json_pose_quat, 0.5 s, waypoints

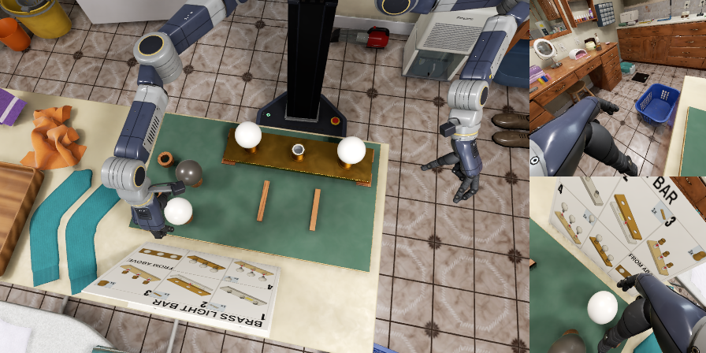R 666 -317 1026, -43 -1 -90, 90 5 -43, 96, tips 15 -11 123, 23 104 125, 6 104 125, -10 40 66, -21 39 59. L 504 395 1017, 31 -29 -91, -67 -74 0, 96, tips 15 11 124, 24 -102 126, 6 -104 125, -10 -40 66, -21 -39 60. Base. Camera 841 16 1895, -32 -10 -94, -13 99 -6
{"right": {"position": [0.666, -0.317, 1.026], "rotation": [0.154, -0.673, -0.707, 0.156], "gripper": 0.096, "thumb": [0.015, -0.011, 0.123], "index": [0.023, 0.104, 0.125], "middle": [0.006, 0.104, 0.125], "ring": [-0.010, 0.040, 0.066], "little": [-0.021, 0.039, 0.059]}, "left": {"position": [0.504, 0.395, 1.017], "rotation": [0.080, 0.911, -0.349, 0.202], "gripper": 0.096, "thumb": [0.015, 0.011, 0.124], "index": [0.024, -0.102, 0.126], "middle": [0.006, -0.104, 0.125], "ring": [-0.010, -0.040, 0.066], "little": [-0.021, -0.039, 0.060]}, "base": [0.000, 0.000, 0.000]}

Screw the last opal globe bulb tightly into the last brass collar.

{"right": {"position": [0.665, -0.316, 0.999], "rotation": [0.150, -0.674, -0.707, 0.156], "gripper": 0.089, "thumb": [0.015, -0.003, 0.125], "index": [0.023, 0.100, 0.126], "middle": [0.006, 0.100, 0.125], "ring": [-0.010, 0.040, 0.064]}, "left": {"rotation": [0.080, 0.911, -0.351, 0.202], "index": [0.024, -0.103, 0.125], "ring": [-0.010, -0.041, 0.065], "little": [-0.021, -0.039, 0.059]}}
